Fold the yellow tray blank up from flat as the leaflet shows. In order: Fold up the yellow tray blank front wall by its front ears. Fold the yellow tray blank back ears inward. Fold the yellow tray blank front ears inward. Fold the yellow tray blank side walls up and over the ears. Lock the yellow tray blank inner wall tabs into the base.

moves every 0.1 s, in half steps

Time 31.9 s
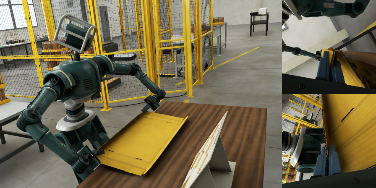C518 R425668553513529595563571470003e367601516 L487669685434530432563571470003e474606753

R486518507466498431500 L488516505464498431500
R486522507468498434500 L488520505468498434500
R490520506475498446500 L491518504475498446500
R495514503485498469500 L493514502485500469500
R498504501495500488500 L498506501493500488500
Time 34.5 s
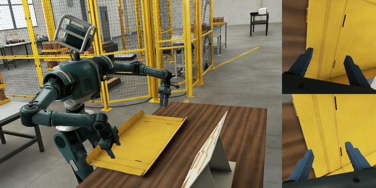C518 R458658532517592536525460588065e374595515 L526659670481591464446460426065e484603744

R594512458468406473500 L589512451499594456500
R596514459469404475500 L590518449500596461500
R596518459471402478500 L590522449499598463500
R596522459474402481500 L590526449501598465500
R593528462475402483500 L587530451500596467500
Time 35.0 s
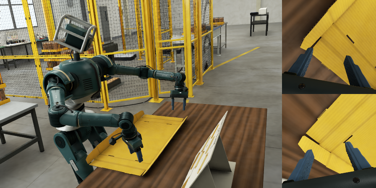C518 R480661522511596524447485583065e403600520 L548662659487596476402484492065e497606716

R572534471481418487500 L566536461500580475500
R546538483486440490500 L541540478501558482500
R519528491493468494500 L519528491501532490500
L507512498
hold
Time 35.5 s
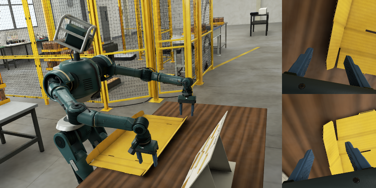C518 R493668516508598518410499544065e418603528 L560669651490598483410499545065e500606698

hold
R501522496498502499460 L500522500501498498460
R503540495498502499460 L500540500501498498460
R503540497498500499460 L498540499501500498460
R500522500498500499460 L498524499501500498460
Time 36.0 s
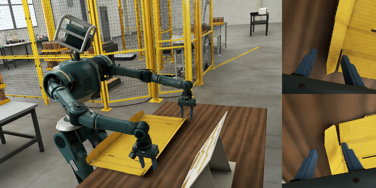C518 R494674515508598517410500544045e419605529 L560675651492598483410500544046e500609697

R493508502500500500460 L493510502500500500460
R488500505500500500464 L488502505500500500463
R486496507 L486496507
R485496509 L485494509
R486498505 L488498507
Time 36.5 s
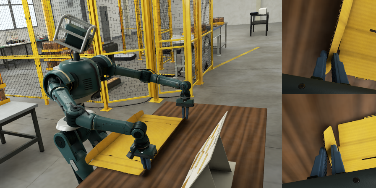C518 R491673517509598516410501544009e416605527 L557675652492598483410501544011e499609702

R491506504501500498500 L492504506501498498500
R496508501493500486500 L497508503493498486500
R498510499487502472500 L501508502487498472500
R501510498477502453500 L506508502477498453500
R503512497471502439500 L510508501471498439500
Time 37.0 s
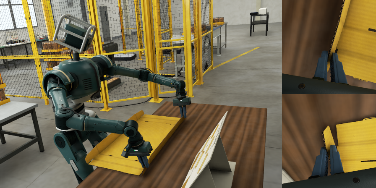C518 R490672517528596507412522543007e403605521 L556674653511596474413522544008e495611717

R503516495471502437500 L510510503470496434500
R503518495472500441500 L510512503473498439500
R503522495475500446500 L510514501475500444500
R503522495479500453500 L510516501480500451500
R503520497484500465500 L508514502482500464500
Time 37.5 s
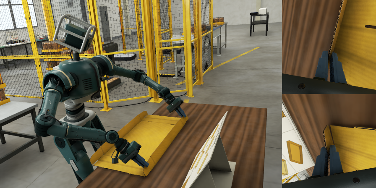C518 R491672517569571487436569532006e382610518 L557674652552571454435569532007e484617736

R503512495490500483500 L508506500491500481500
R501504496495500495500
R499504496
hold
hold
R499504496506500516500 L504500501507498514500
